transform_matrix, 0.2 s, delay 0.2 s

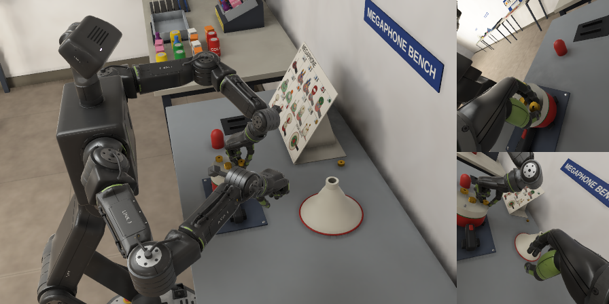R 448 -224 202, 15 15 -98, 70 68 21, 19, tips 15 30 124, 24 64 125, 6 64 125, -10 40 66, -21 39 59. L 422 74 119, -1 0 -100, 75 -66 -1, 15, tips 15 -30 124, 24 -59 126, 6 -61 126, -10 -43 56, -22 -42 50. Base. Camera 226 -1281 1163, 9 80 -59, 98 -17 -8
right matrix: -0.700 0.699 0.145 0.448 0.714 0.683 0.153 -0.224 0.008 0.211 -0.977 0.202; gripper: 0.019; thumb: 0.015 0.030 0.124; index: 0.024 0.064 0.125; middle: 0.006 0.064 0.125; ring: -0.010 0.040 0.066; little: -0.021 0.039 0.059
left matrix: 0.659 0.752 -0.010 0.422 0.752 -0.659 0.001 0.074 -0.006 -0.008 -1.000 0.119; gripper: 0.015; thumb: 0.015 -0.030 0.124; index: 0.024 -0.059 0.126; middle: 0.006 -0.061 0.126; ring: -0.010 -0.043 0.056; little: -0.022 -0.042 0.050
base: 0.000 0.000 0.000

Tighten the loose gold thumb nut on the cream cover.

right matrix: -0.700 0.699 0.145 0.448 0.714 0.683 0.154 -0.223 0.008 0.211 -0.977 0.203; gripper: 0.020; thumb: 0.015 0.029 0.124
left matrix: 0.723 0.691 -0.006 0.423 0.691 -0.723 0.006 0.073 0.000 -0.009 -1.000 0.119; gripper: 0.001; thumb: 0.015 -0.055 0.114; index: 0.021 -0.044 0.119; middle: 0.005 -0.043 0.117; little: -0.021 -0.042 0.050
